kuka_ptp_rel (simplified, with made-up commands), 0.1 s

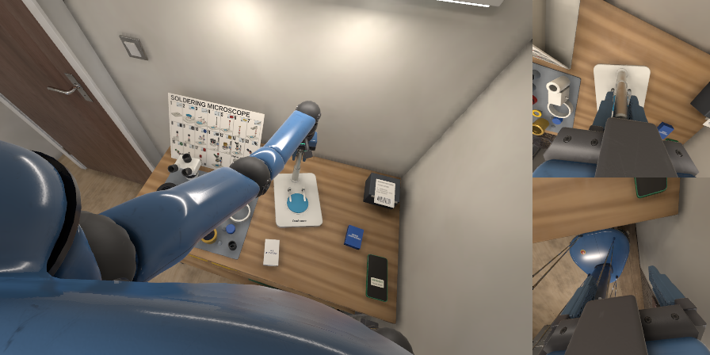R joints 8 -53 136 0 -80 -8, 136 -222 147, 5 0 -100, 0 -100 0, 94. L joints -15 46 40 0 -86 26, 659 64 185, 0 0 -100, 19 -98 0, 29. Torso joints 831. Base. Camera 95 20 941, 49 15 -86, 30 -95 0

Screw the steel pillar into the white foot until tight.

L: PTP_REL {A1 -0.13, A2 -0.42, A3 0.76, A4 -0.33, A5 -0.04, A6 11.68}
